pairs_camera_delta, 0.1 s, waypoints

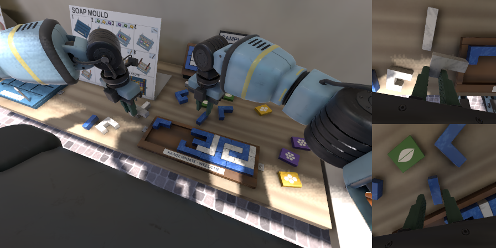R 65 -54 550, 0 60 80, 79 49 -37, 30. L -190 -48 516, -1 60 80, 84 44 -32, 18. Base. Head 21 53. Camera 1325, 0 -60 -80

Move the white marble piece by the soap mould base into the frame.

R: position x=-1 y=+1 z=+0 | L: position x=+90 y=+47 z=-17 rotation rx=-0.2 ry=-6.8 rz=-9.9 grip=-9 | base forward=+0 left=+0 turn_left=+0.0 | head pan=-0.4 tilt=-0.1
